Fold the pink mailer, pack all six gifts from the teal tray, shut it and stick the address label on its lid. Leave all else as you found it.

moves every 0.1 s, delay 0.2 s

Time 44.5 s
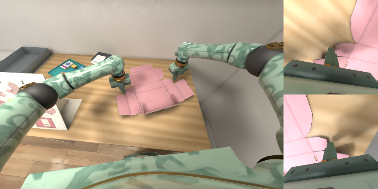C557 R557627366500600500596500530000e592544308 L470627340500600500596500528000e415566291 E494557

R495502499 L504503501
R495499498 L504499500
R495492498 L505492501
R494485497 L506485501
R491482497 L509482502
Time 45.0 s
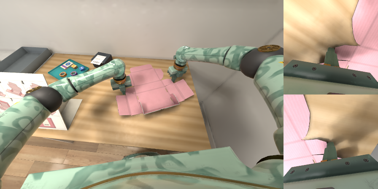C557 R556631366500600500596500530000e590545309 L471631340500600500596500528000e418569291 E494557

R488482496 L511482502
R484485495499500504500 L515485504501500496500
R481490494498500506500 L519489505502500493500
R478493493497500508500 L523492506502500492500
R475496492497499508500 L526495507502500493500
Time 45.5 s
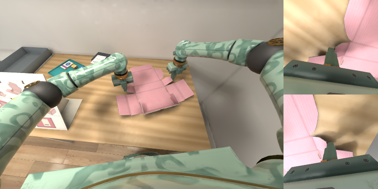C557 R552623365499600500596501529000e591541309 L475623341501600501596499528000e419565293 E494557

R475495492498499507500 L525494508503500493500
R474495491498500507500 L525495507503500493500
R476500492498500507500 L523501506503500493500
R478506493498500507500 L522506506502500493500
R481512493498500505500 L519511506
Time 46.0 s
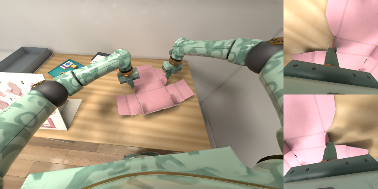C557 R541620361488599496595513529000e590541309 L486620344512599504595487528000e424566294 E494557

R484514494 L517514504501500498500
R487518496 L513517503
R491519497e490507502 L509519502
R495512498e494504501 L505513501
R499501499 L501501500
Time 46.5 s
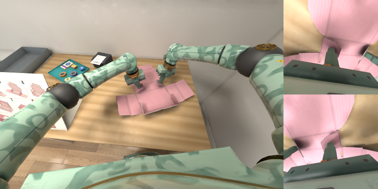C557 R531626358480598494593521529000e586546310 L497626348520598506594479527000e433569294 E494557

R504485500501500499500 L495483498500500501500
R509470502501500498500 L490467497500501502500
R513461504501500496500 L485457494499509505500
R516461502502500493500 L482458492499520508500
R513469489502500492500 L485470492499534508500
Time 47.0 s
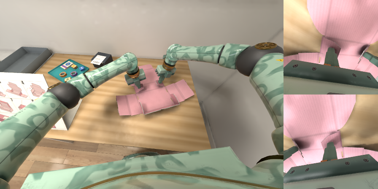C557 R531624358481598495594520529000e587544310 L496623347519598506594480527000e432568295 E494557

R507478473502500493500 L491484493500546505500
R500487462501500494500e514478493 L496492494500551503500
R496493457501500495500 L497494495501552502500
R494499456501500495500 L497495495501552502500
R493503457500500496500 L498496495501551502500
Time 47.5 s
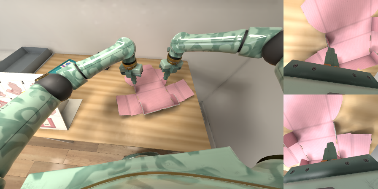C557 R536609350493600499595507529000e594531307 L490610344510600498593490464000e430561297 E494557

R492515463500500497500 L498497496501545502500
R491527471500500498500 L498498497501537501500
R491535481 L499499498500522501500
R492533489 L500500499500508501500
R496521495
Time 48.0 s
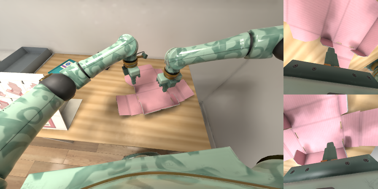C557 R533613331499600500596501529000e595529307 L489608342504600494540493409000e432561297 E494557

hold
R500500499 L500499499
hold
R500501500 L500500499500500500540
R500507500500500499500 L500506499500500500540
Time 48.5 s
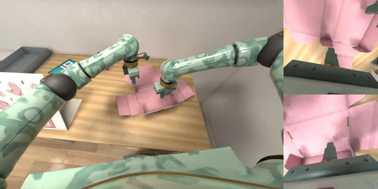C557 R530624327499600500596500529000e592535308 L489608342502600494528494404000e433561297 E494557

R500513500 L500512498500500500540
R500514500 L500515498500500500540
R500511499 L501515498500500500540
R500507500 L501515497500500500528
R500506500 L501514497
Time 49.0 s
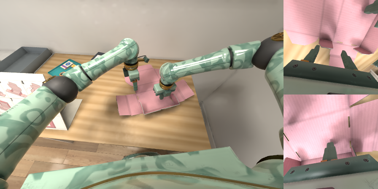C557 R530629327500600500596500529000e591538309 L489612341502600494528493404080e433563297 E494557

R500506499 L502509493
R500506499 L503502489
R500506499 L503495487e495504497
L504492487
L505492485
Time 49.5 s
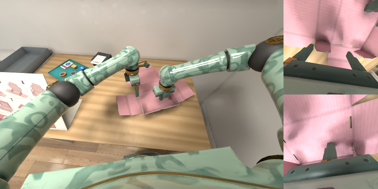C557 R530631328500600500596500529000e590540309 L490618339502600494528493404108e433567295 E494557

L506494483
L506496481
L506498480
L506500480
L507503480
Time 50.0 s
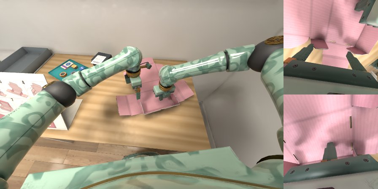C557 R530632328501600500596499530000e590540309 L492613332501600496529496404109e430567295 E494557

L507506480499501500500
L506510481501501500500
L503511487501500500500
L501511494499500501500
L500510498
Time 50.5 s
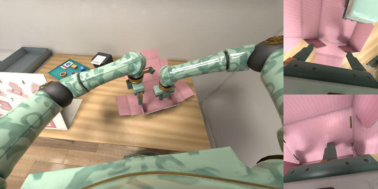C557 R530632328500600500596499530000e590540310 L494613324501600501528501404108e428567295 E494557

hold
hold
hold
L499515499498500500460
R500504499 L499520499498500500460
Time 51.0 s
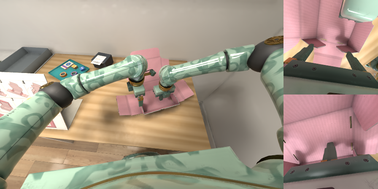C557 R530632328501600500596499530000e590540310 L495613323500600502528502404108e428568295 E494557

R501489500 L499519499497500500460
R504470501 L499515499497500500479
R509451504
R517446507
R534460514 L498509500
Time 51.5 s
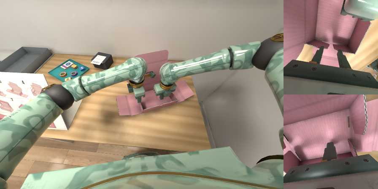C557 R531626328500600500596500529000e592536309 L495616322500600502528501404045e428569294 E494557

R549478520
R558492524
R561498526e530502477
R561500525
R560502525
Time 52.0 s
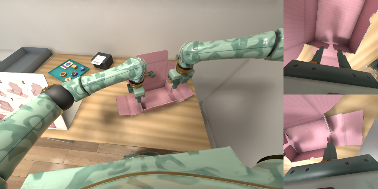C557 R550609336500600500596500529000e607528299 L495616322500600501528501404045e428570294 E494557

R557512523
R551522521
R536532515
R521536509
R509525504
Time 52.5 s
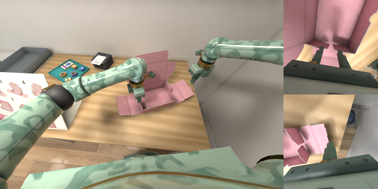C557 R580613348499600500596501529000e617533291 L495616322501600501528501404045e428570294 E494557

hold
R499501501
hold
hold
hold
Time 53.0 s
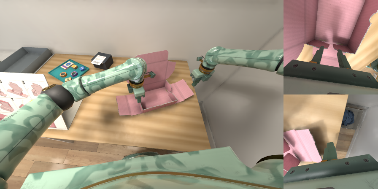C557 R586623350500600500596500529000e616538292 L495616322500600501528501404044e428570294 E494557

R499501501
R499502502
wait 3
L498509500499500500485
hold
hold
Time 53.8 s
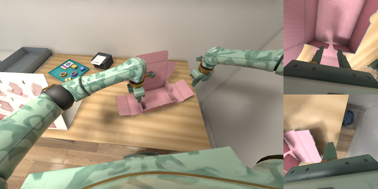C557 R585624350500600500596500529000e616538292 L495616322500600501528501404044e428570294 E494557

hold
hold
hold
hold
hold
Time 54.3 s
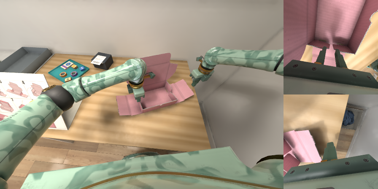C557 R585624350500600500596500529000e616538292 L495617322501600501528501404029e427570293 E494557

R499500500
hold
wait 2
R503510499500500500540
R505519497500500501540
R500515496499500505539
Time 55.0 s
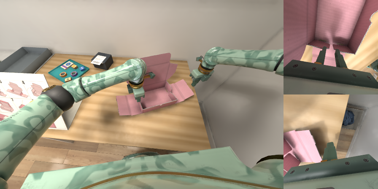C557 R585623350500600500596500529000e616538292 L495617322501600501528501404029e428570293 E494557

R492504497497500510500
R485494496494500518500
R480488494492500525500
R476484492491500530500
R472485491490500532500
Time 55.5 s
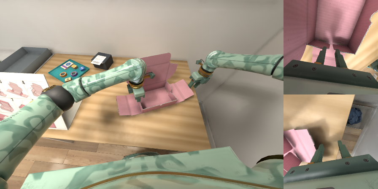C557 R583628348486599495594515529046e617542291 L495617322501600501528500404029e428570293 E494557

R468487491490500532500
R465490490491500530500e495526499
R463493489492500527500e494534497
R463495488493500524500e493541493
R464494488495500516500e495534491
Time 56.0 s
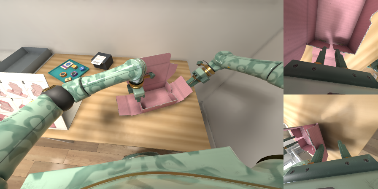C557 R568620344437575481572566522046e617550289 L495617322501600501528500404029e427570293 E494557

R465493488497500508500e498522491
R464493488500499500500e500510494
R467494490502499492500e502500497
R478497493505500482500
R489500497508500475500
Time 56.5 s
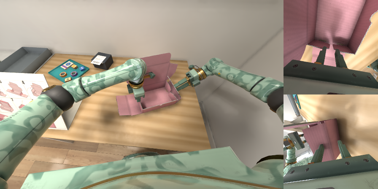C557 R550616338421556476554583516046e615563285 L495617322501600501528501404029e427570293 E494557

R494503498509500472500
R494505499509500470500 L499505500
R495507499509500469500
R496509499509500469500
R499513500509500471500
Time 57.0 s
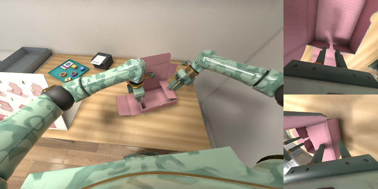C557 R544616336447583484580555524046e615557289 L495617322501600501528501404029e428570293 E494557

R501517501508500475500
R503520501505500482500
R503521501503500489500
R504515501502500494500 L499504500
R503511501 L499502500
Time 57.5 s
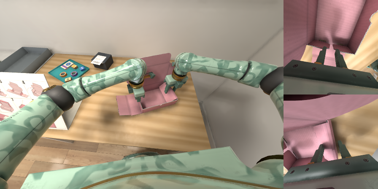C557 R543623336495600499595505529046e606554298 L495617322501600501528500404029e428570293 E494557

R502508501
hold
hold
hold
R500500500500500500461 L499488500499499501500
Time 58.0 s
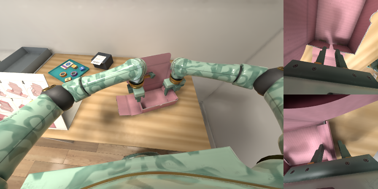C557 R544628336500600500596500529046e604556298 L495617322501600501528501404029e428570293 E494557

L496475499499496500500
L485473496500481500500e482480505
R500502499 L472482491500464500500e469482500
R499504499 L463491489499454500500e462483495
R499507499 L461496489499451500500e460485491
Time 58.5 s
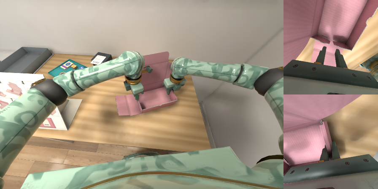C557 R544628336499600500596501529009e604556298 L491609321500600501545501411029e424564295 E494557

R499508499500500500497 L460501488499450500500e460488488
R500510499 L459506488499450500500e460491484
L456518487499452500500e460500477
L456526488499457500500e463507472
L471521491499473500500e477508481
